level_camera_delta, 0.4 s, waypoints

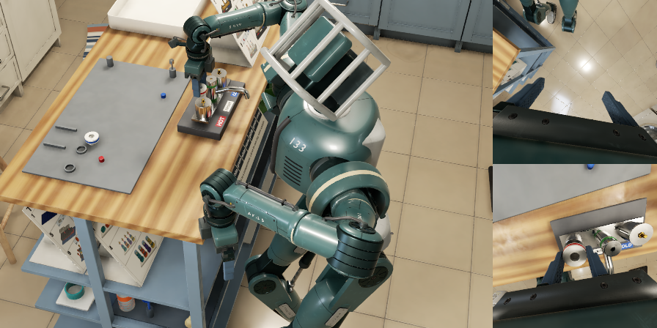R -139 1341 1649, -1 100 1, 30 0 95, 41. L -53 1228 944, 0 100 0, 25 0 -97, 110. Base. Camera 1485, 0 71 70, 100 0 0

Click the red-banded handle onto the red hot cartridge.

R510500492499500499490 L500500500 B500500500
